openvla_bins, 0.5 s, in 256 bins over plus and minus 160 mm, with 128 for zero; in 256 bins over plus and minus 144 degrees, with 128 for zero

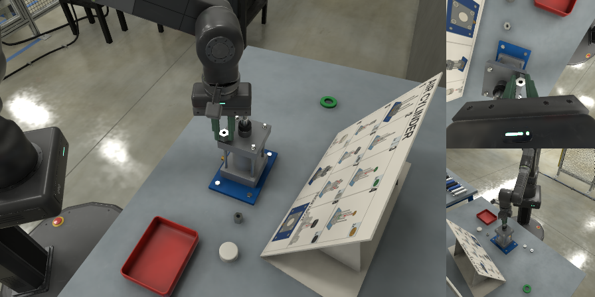R 2 -32 691, 4 66 75, -100 -1 6, 18. Base. Camera 660, -4 -65 -76

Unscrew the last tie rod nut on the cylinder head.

127 128 128 126 92 86 0 128 128 128
